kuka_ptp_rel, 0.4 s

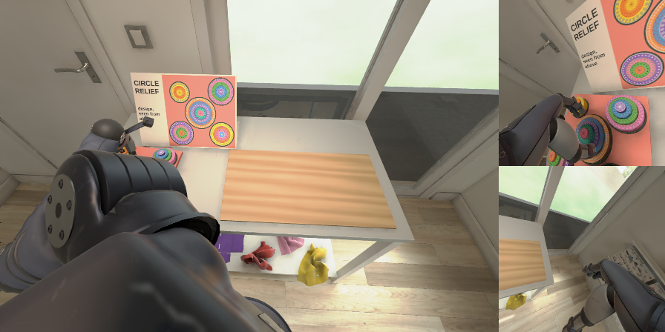R joints 91 35 -64 117 -115 105 -108, 498 -101 450, 0 0 -100, 100 0 0, 96, tips 15 -12 123, 21 106 124, 4 106 125, -13 107 122, -28 104 102. L joints -45 27 63 105 26 -69 46, 125 709 130, 1 1 -100, -11 -99 -1, 59, tips 15 -10 124, 23 -83 125, 6 -84 125, -10 -40 66, -21 -39 59. Torso joints 807. Base. Head 49 52. Camera 99 57 712, 40 47 -79, 76 -66 0

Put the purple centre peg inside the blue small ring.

R: PTP_REL {A1 0.04, A2 0.01, A3 0.04, A4 0.11, A5 0.05, A6 0.07, A7 0.08}
L: PTP_REL {A1 -3.38, A2 -8.52, A3 11.91, A4 5.04, A5 5.88, A6 -2.69, A7 -9.43}
L: GRIP(59.9)
